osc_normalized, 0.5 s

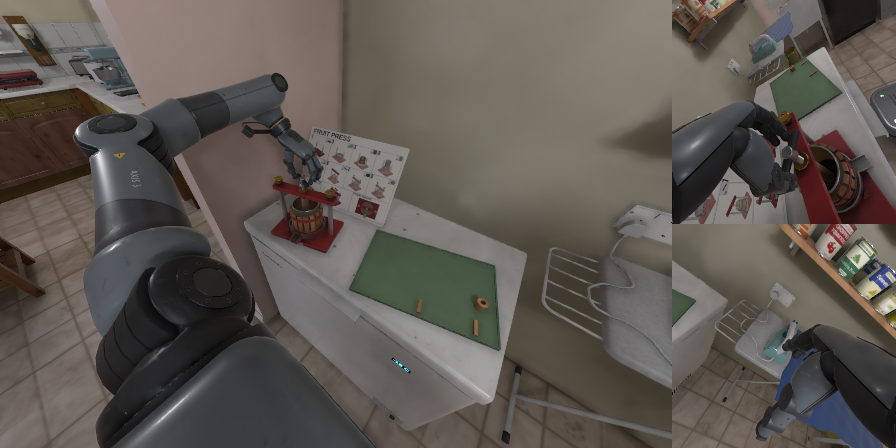R 467 -413 364, 0 0 -100, 100 0 0, 96, tips 17 -13 122, 29 106 123, 6 107 125, -18 107 121. L 492 531 225, 0 -1 -100, -38 92 -1, 47, tips 11 -15 123, 26 -76 124, 6 -81 125, -13 -40 66. Base. Head 42 43. Camera 112 56 594, 54 48 -69, 67 -75 0

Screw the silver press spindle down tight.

[0.000, 0.000, 0.000, 0.000, 0.000, 0.000, -1.00, 0.000, 0.000, 0.000, 0.000, 0.000, 0.000, 0.000, 0.000, 0.000, 0.000, 0.000, 0.000, -0.078, -0.056, 0.428, 0.004, 0.000, 0.393, -0.25, 0.070, 0.006, 0.010, 0.001, -0.019, 0.003, 0.000, 0.000, 0.000, 0.000, 0.000, 0.000, 0.000, 0.000, -0.001, 0.000, 0.000]
